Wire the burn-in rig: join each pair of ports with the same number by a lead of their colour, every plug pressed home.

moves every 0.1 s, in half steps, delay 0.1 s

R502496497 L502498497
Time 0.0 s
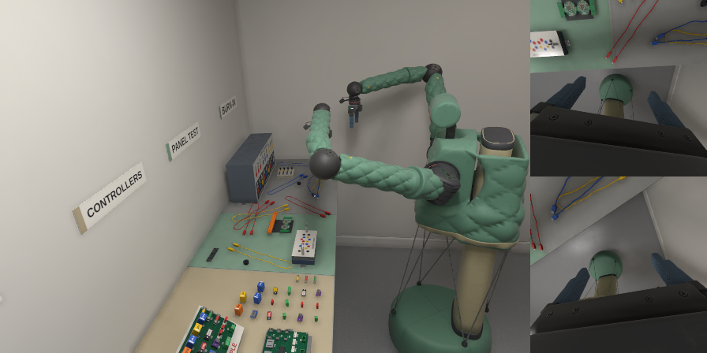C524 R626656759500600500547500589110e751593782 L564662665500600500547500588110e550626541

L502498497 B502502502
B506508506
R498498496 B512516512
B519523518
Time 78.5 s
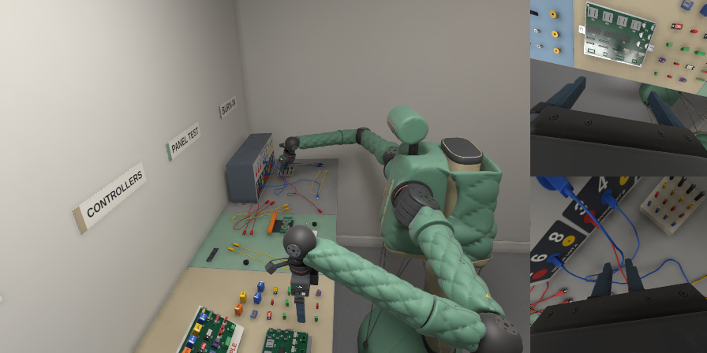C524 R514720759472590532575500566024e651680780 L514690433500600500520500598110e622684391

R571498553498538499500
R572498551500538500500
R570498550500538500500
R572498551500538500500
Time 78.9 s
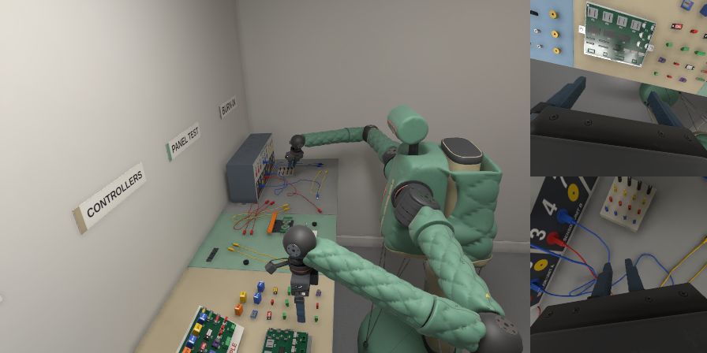C524 R529720770481591538590500543024e663678780 L514690433500600500520500598110e622684391

R570498550500538500500
R570498550500538500500
R572498551501538498500
R571500548501538498500
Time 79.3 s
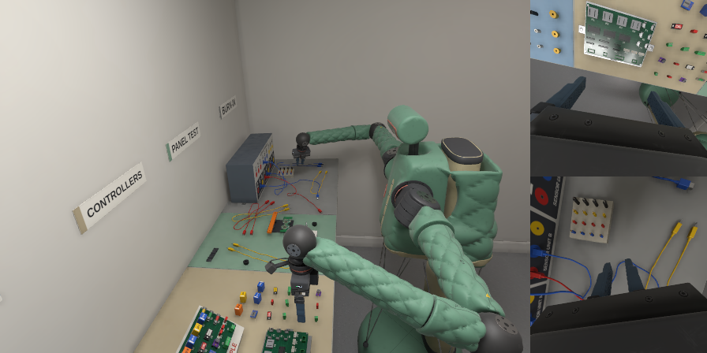C524 R544720780493591542599500516024e673675779 L514690433500600500520500598110e622684391

R571502548500538500500
R571504548500538500500
R570508547500538500500
R568514546500538500500
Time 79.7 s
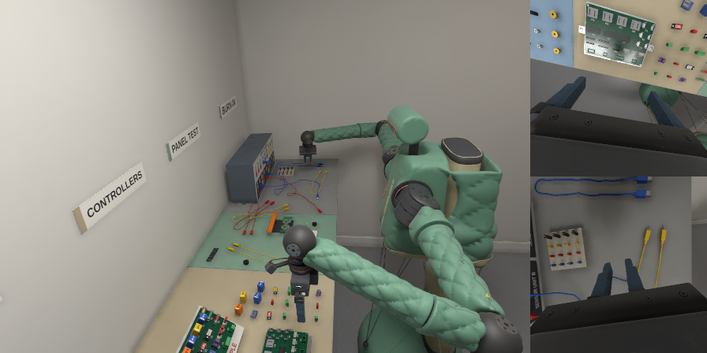C524 R558721790505591542599500489024e683671777 L514690433500600500520500598110e622684391

R568518546500538500500e532498495
R565526544500534500500
R556538538500530500500
R546548529500524500500
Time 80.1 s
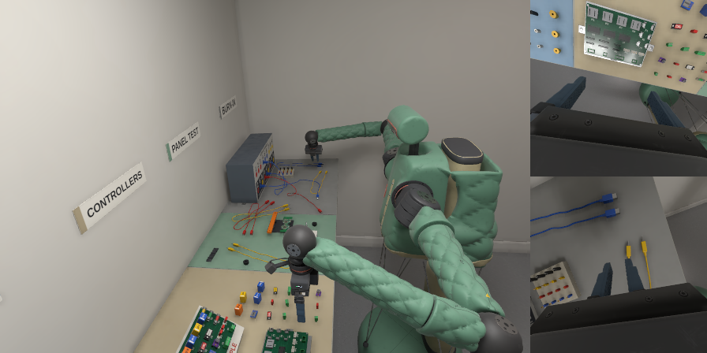C524 R572726800516591539593500463024e690670775 L514690433500600500520500598110e622684391

R524550514500514500500
R513542506
R504530501500502500500
R503514499
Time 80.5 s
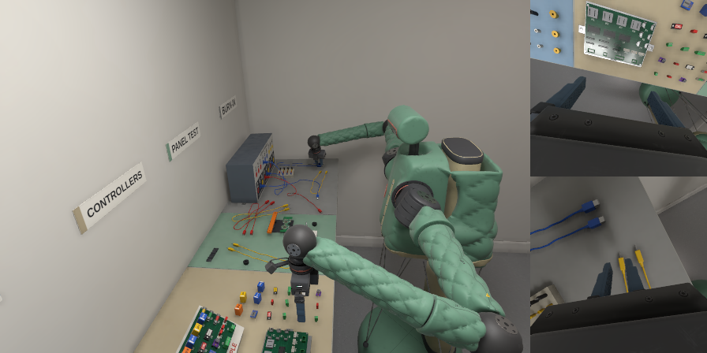C524 R577736803519591538589500454024e691670775 L514690433500600500520500598110e622684391

hold
R501498498
hold
hold
hold
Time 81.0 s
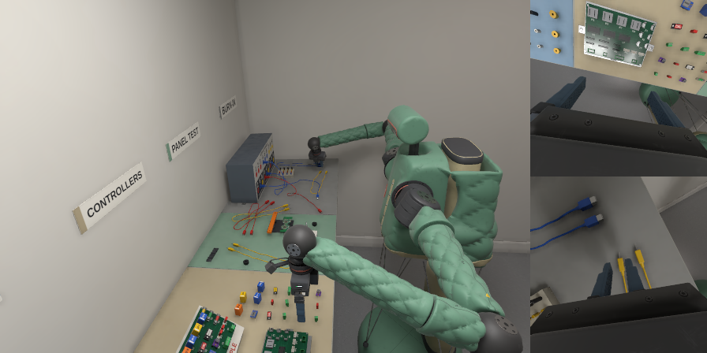C524 R577738803519591538589500454024e691670775 L514690433500600500520500598110e622684391

R503510499500504500500
R503522499500506500500
R501530498500506500500
R501532498500506500500
